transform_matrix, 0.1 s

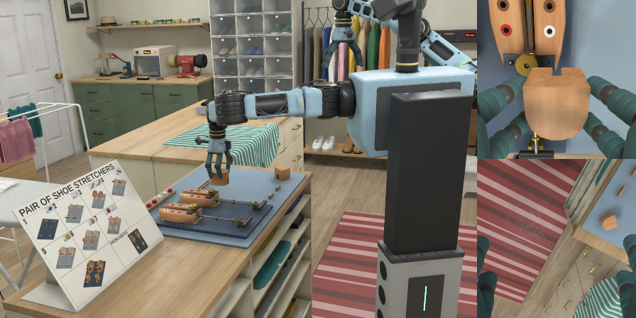R 465 58 1367, 0 1 -100, 0 100 1, 112, tips 19 -66 131, 19 66 131, -19 66 131, -19 -66 131. L 340 551 1019, 1 2 -100, 88 -47 0, 48, tips 19 32 131, 19 -32 131, -19 -29 131, -19 30 131. Base. Camera -1326 604 1605, 95 -7 -31, -9 -99 -5
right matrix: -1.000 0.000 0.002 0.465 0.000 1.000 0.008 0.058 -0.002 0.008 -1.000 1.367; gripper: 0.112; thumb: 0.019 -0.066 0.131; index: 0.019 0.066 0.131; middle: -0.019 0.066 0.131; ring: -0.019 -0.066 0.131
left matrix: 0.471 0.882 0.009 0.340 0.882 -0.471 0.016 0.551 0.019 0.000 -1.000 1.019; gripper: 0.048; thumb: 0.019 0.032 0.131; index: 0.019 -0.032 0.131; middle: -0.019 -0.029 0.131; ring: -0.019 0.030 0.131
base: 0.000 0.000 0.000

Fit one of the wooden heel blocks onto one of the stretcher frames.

right matrix: -1.000 0.001 0.006 0.463 0.001 1.000 0.007 0.058 -0.006 0.008 -1.000 1.367
left matrix: 0.476 0.879 0.000 0.278 0.879 -0.476 0.004 0.501 0.003 -0.002 -1.000 1.011; gripper: 0.033; thumb: 0.019 0.019 0.128; index: 0.019 -0.011 0.126; middle: -0.019 -0.010 0.126; ring: -0.019 0.011 0.126
